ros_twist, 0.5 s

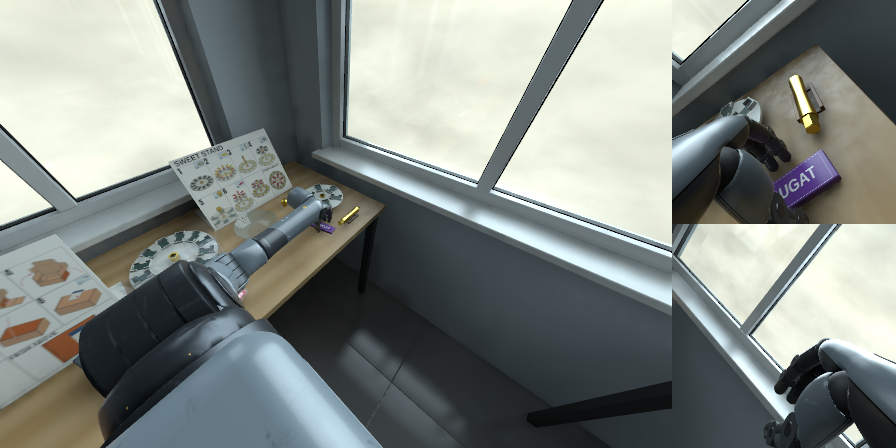R 546 -252 1138, 36 13 -93, 86 35 38, 30, tips 17 24 123, 26 70 125, 6 70 124, -15 70 121. L 574 550 796, 0 0 -100, -97 -25 0, 54, tips 17 -11 124, 27 -82 125, 6 -82 124, -16 -83 121. Base. Head 42 44. Camera 111 55 1448, 53 48 -69, 67 -74 0

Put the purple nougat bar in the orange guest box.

right_twist: {linear: {x: 0.000, y: 0.000, z: 0.000}, angular: {x: 0.00, y: 0.00, z: 0.00}}
right_gripper: {position: 0.030}
right_thumb: {thumb_x: 0.000, thumb_y: 0.000, thumb_z: 0.000}
right_index: {index_x: 0.000, index_y: 0.000, index_z: 0.000}
right_middle: {middle_x: 0.000, middle_y: 0.000, middle_z: 0.000}
right_ring: {ring_x: 0.000, ring_y: 0.000, ring_z: 0.000}
left_twist: {linear: {x: 0.001, y: 0.000, z: -0.007}, angular: {x: 0.00, y: 0.00, z: 0.00}}
left_gripper: {position: 0.030}
left_thumb: {thumb_x: 0.000, thumb_y: -0.012, thumb_z: 0.000}
left_index: {index_x: -0.001, index_y: 0.018, index_z: 0.000}
left_middle: {middle_x: 0.000, middle_y: 0.018, middle_z: 0.000}
left_ring: {ring_x: 0.002, ring_y: 0.018, ring_z: 0.000}
cmd_vel: {linear: {x: 0.000, y: 0.000}, angular: {z: 0.000}}
head: {pan: 0.00, tilt: 0.00}
